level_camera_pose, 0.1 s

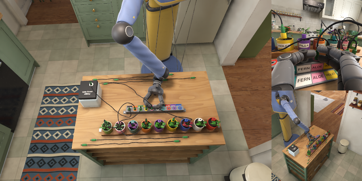R 63 1127 511, -23 1 -97, -97 -2 23, 3, tips 0 -13 159, 15 10 161, -15 14 161. Base. Camera 2071, -4 87 50, 100 4 0
R516782378477501403403498523003t500500500i500500500m500500500 B500500500

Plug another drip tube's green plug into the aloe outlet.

R516783378477502403403499523000t500523483i500481488m500479488
